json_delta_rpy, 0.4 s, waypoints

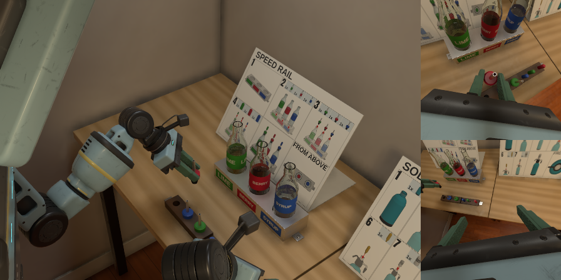R 443 -50 1071, 50 42 -76, 65 -76 0, 110. L 468 389 892, 62 -19 -76, -30 -95 0, 28. Base. Camera 247 -536 1794, 21 74 -64, 96 -28 0

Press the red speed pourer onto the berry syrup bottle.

{"right": {"position": {"x": 0.0, "y": -0.1, "z": 0.2}}, "left": {"position": {"x": 77.2, "y": -6.3, "z": 67.4}, "rotation": {"roll": 0.1, "pitch": 0.2, "yaw": -4.2}, "grip": 0.00}, "base": {"forward": -0.2, "left": 0.0, "turn_left": 0.0}}
